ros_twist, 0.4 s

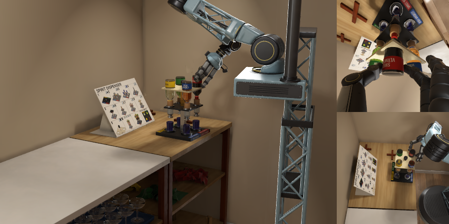R 483 -371 326, 64 26 -72, -40 92 -2, 46, tips 0 -35 175, 30 95 177, 0 34 177, -30 95 177. Base. Camera -183 2366 827, 28 -93 -24, -96 -29 1

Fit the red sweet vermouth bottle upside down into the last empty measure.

twist: {linear: {x: 0.000, y: 0.000, z: -0.024}, angular: {x: 0.00, y: 0.00, z: 0.00}}
gripper: {position: 0.031}
thumb: {thumb_x: 0.000, thumb_y: 0.000, thumb_z: 0.000}
index: {index_x: 0.000, index_y: 0.000, index_z: 0.000}
middle: {middle_x: 0.000, middle_y: 0.000, middle_z: 0.000}
ring: {ring_x: 0.000, ring_y: 0.000, ring_z: 0.000}
cmd_vel: {linear: {x: 0.000, y: 0.000}, angular: {z: 0.000}}
